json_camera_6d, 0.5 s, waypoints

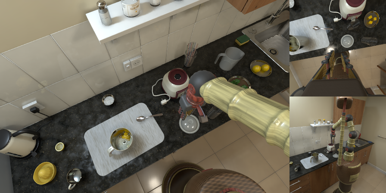R 192 79 732, 5 42 90, 95 -31 9, 24. Base. Camera 1062, -5 -42 -90
{"arm": {"position": [0.192, 0.079, 0.732], "rotation": [-0.314, -0.852, 0.419, 0.948, -0.306, 0.087], "gripper": 0.024}, "base": [0.000, 0.000, 0.000]}

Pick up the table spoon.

{"arm": {"position": [0.194, 0.080, 0.731], "rotation": [-0.306, -0.856, 0.417, 0.951, -0.298, 0.086], "gripper": 0.024}, "base": [0.029, 0.039, -0.001]}
